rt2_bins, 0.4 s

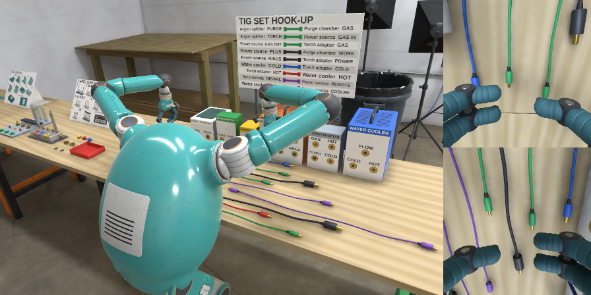R 462 -184 157, 1 -12 -99, 100 2 1, 31, tips 0 -25 129, 12 23 130, -12 23 130. L 472 426 155, 0 12 -99, -100 1 0, 31, tips 0 25 129, 12 -23 131, -12 -23 131. Base. Camera -649 -679 762, 74 51 -44, 54 -84 -7

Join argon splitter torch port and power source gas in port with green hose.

0 134 124 109 128 128 128 192 128 128 128 128 128 128 128 128 128 131 135 109 128 128 128 193 128 128 128 128 128 128 128 128 128 128 128 128
